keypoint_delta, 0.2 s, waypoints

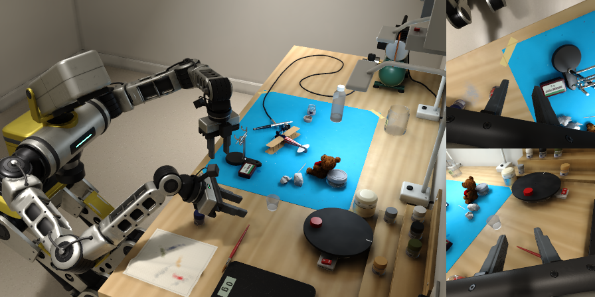R 46 838 968, 84 52 16, 19 0 -98, 45. L -8 833 1206, 0 100 0, 85 0 53, 41. Camera 935, 0 56 83, 100 -1 0

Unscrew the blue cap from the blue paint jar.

R449500503495500510502500512 L500500500
